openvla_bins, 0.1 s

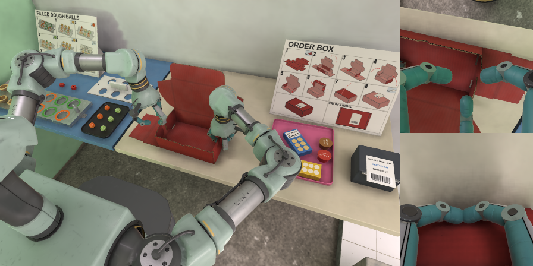R 91 43 978, 8 64 77, -82 47 -32, 6, tips 0 -11 130, 6 -1 131, -14 7 133. L -157 -43 907, 22 70 68, -94 35 -5, 40, tips 0 28 133, 24 -14 132, -24 -14 132. Base. Camera 1593, -8 -65 -76

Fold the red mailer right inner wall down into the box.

128 128 128 128 130 126 0 128 123 131 136 130 134 118 135 137 115 125 140 135 141 144 71 128 128 128 128 128 128 128 128 128 128 128 128
